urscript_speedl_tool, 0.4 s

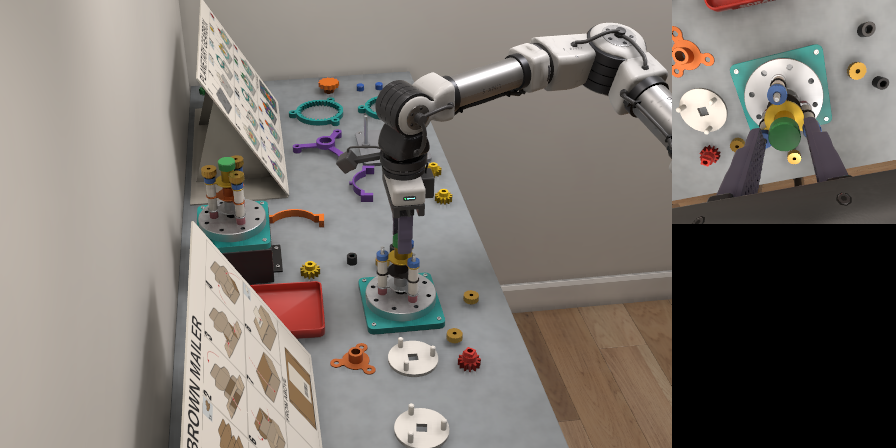R 82 805 1177, 0 100 1, -11 -1 99, 38. Base. Camera 1740, -1 55 83, 100 3 0

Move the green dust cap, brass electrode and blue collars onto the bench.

speedl(in_tool([0.000, 0.000, 0.001, 0.00, 0.00, 0.00]), a=5)
rq_move(255)
set_base([0.000, 0.000, 0.000])
